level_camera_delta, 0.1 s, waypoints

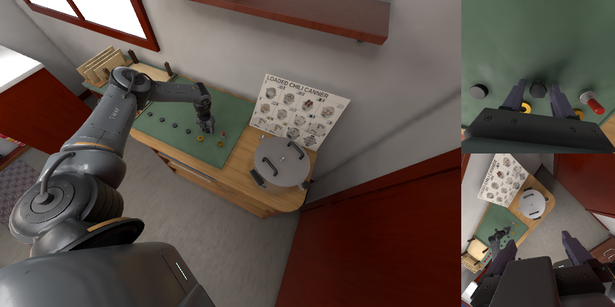R 220 44 126, 5 98 19, 41 16 -90, 94. L -139 765 548, 0 100 0, 95 0 -30, 50. Base. Head 47 63. Camera 789, 0 89 46, 100 0 0

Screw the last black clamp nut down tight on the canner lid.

R499499500500499500500 L500500500500501500463 B499500500 E497500
